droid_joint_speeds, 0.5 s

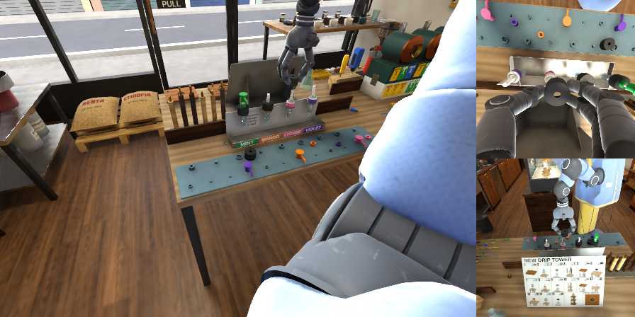R joints -5 128 -12 92 -69 39 32, 561 -811 1056, 2 4 -100, 42 91 4, 36, tips 0 -30 176, 15 29 178, -15 29 178. Torso joints 550. Base. Camera 114 -68 1373, 54 -52 -66, -70 -71 0

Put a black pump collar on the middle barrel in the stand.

[-0.02, -0.04, -0.02, -0.02, 0.03, -0.04, -0.02, 0.86, 0.000, 0.000, 0.000, 0.000, 0.000, 0.000, 0.000, 0.000, 0.000, 0.000, 0.000, 0.000, 0.000]
